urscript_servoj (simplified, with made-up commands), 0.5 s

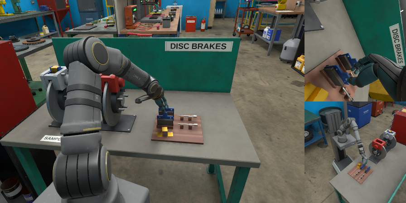R joints -31 36 -33 101 41 9 -50, 592 4 855, 9 -33 -94, 97 25 0, 18, tips 12 24 104, 18 54 105, 4 55 105. Torso joints 496. Base. Camera -144 -254 1350, 79 34 -50, 38 -92 -3
servoj([-0.5347, 0.6332, -0.5785, 1.7646, 0.7212, 0.1587, -0.8725])
rq_move(199)
set_thumb([0.012, 0.024, 0.104])
set_index([0.018, 0.054, 0.105])
set_middle([0.004, 0.055, 0.105])
set_torso([0.496])
set_base([0.000, 0.000, 0.0000])

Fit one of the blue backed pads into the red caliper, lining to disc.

servoj([-0.4799, 0.6677, -0.5038, 1.7663, 0.7357, 0.0950, -0.8930])
rq_move(255)
set_thumb([0.012, 0.032, 0.104])
set_index([0.018, 0.043, 0.106])
set_middle([0.004, 0.045, 0.105])
